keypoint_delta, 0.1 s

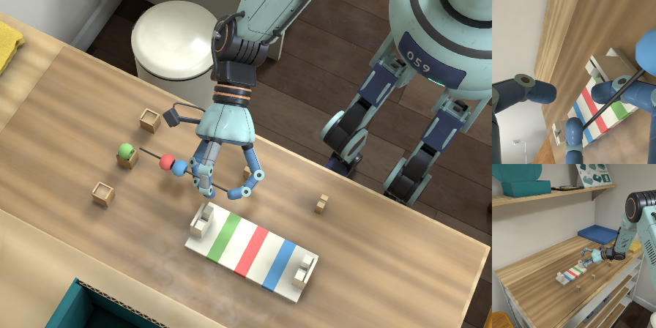R 7 1064 400, -14 46 -88, 36 85 39, 37, tips 0 -27 132, 23 13 133, -22 13 132. Camera 1178, 5 92 40, 100 -5 0

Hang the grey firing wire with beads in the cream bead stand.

R500500500501504502498496498t500500500i500499500m500500500
